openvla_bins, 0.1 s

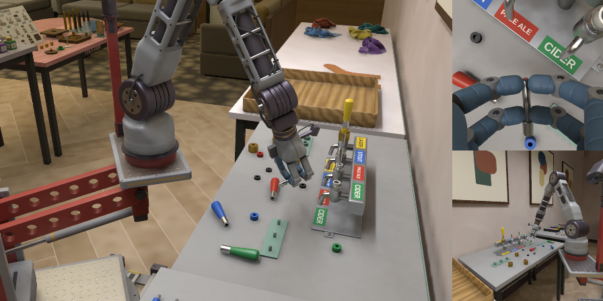R 187 76 1197, 27 78 57, 37 46 -81, 3, tips 18 -11 129, 18 8 130, -18 9 130, -18 -10 130. Base. Camera 700, 2 -89 -45

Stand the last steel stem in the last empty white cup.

134 122 123 144 142 114 1 128 128 128 128 128 128 128 128 128 128 128 128 128 128 128
